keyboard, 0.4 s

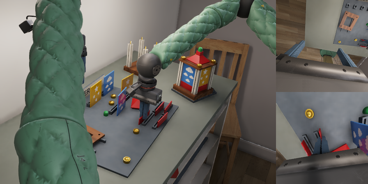R 78 674 1039, 0 100 0, -87 0 50, 2. L -145 369 663, 0 100 0, 52 0 85, 110. Base. Camera 709, 4 48 87, 100 -8 0

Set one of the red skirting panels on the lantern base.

R> d1 r18 w5 x2
